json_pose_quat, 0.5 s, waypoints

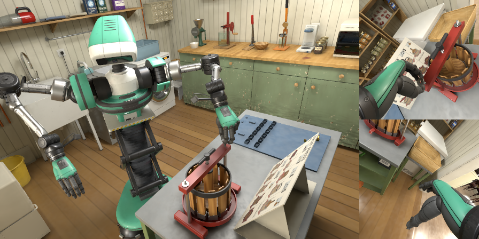R 367 -346 136, 0 -1 -100, 96 26 0, 96, tips 15 -12 123, 21 105 125, 4 106 125, -12 107 122, -28 104 102. L 598 263 269, 0 0 -100, -99 13 0, 17, tips 15 -32 124, 24 -64 125, 6 -64 125, -11 -43 56, -22 -41 51. Base. Camera 1194 -177 808, -80 33 -50, 44 89 -10
{"right": {"position": [0.367, -0.346, 0.136], "rotation": [0.003, 0.607, 0.795, -0.001], "gripper": 0.096, "thumb": [0.015, -0.012, 0.123], "index": [0.021, 0.105, 0.125], "middle": [0.004, 0.106, 0.125], "ring": [-0.012, 0.107, 0.122], "little": [-0.028, 0.104, 0.102]}, "left": {"position": [0.598, 0.263, 0.269], "rotation": [0.001, -0.661, 0.750, 0.001], "gripper": 0.017, "thumb": [0.015, -0.032, 0.124], "index": [0.024, -0.064, 0.125], "middle": [0.006, -0.064, 0.125], "ring": [-0.011, -0.043, 0.056], "little": [-0.022, -0.041, 0.051]}, "base": [0.000, 0.000, 0.000]}

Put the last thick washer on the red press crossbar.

{"right": {"ring": [-0.013, 0.107, 0.122]}, "left": {"position": [0.599, 0.264, 0.262], "gripper": 0.002, "thumb": [0.016, -0.049, 0.120], "index": [0.022, -0.055, 0.123], "middle": [0.006, -0.056, 0.123], "ring": [-0.011, -0.043, 0.055]}}
